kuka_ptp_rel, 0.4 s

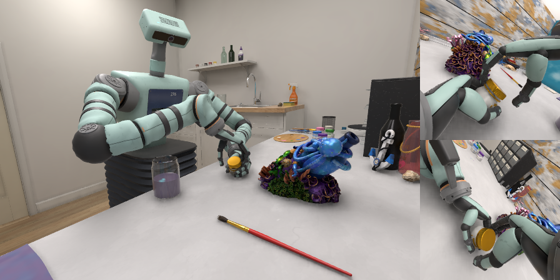R joints 64 47 -46 119 76 -88 57, 504 -56 51, 1 0 -100, 73 68 0, 54, tips 12 6 104, 18 73 105, 4 73 105. L joints 52 41 -62 110 4 -30 142, 503 -56 19, 0 -94 -35, -100 0 0, 17, tips 13 -24 102, 15 -56 104, 4 -52 104. Torso joints 140. Camera 847 -603 254, -61 77 -20, 79 61 -4

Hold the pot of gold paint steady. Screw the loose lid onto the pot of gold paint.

R: GRIP(50.4)
R: SET_thumb({thumb_x 0.5, thumb_y 3.7, thumb_z 0.0})
R: SET_index({index_x -0.6, index_y -1.2, index_z -1.0})
R: SET_middle({middle_x -0.3, middle_y -2.5, middle_z 0.0})
L: GRIP(2.4)
